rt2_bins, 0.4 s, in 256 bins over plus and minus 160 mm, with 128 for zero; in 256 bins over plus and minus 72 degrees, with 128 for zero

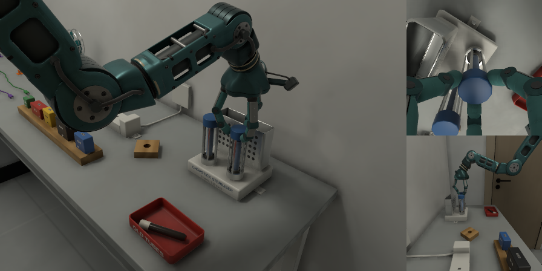R 485 274 1001, 0 0 -100, -72 -70 0, 34, tips 0 -25 151, 22 13 152, -22 13 152. Base. Camera 355 -341 1352, 7 86 -51, 100 -6 4

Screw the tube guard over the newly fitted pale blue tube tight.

0 128 128 128 128 129 183 186 128 119 130 138 134 131 119 134 131 128 128 128
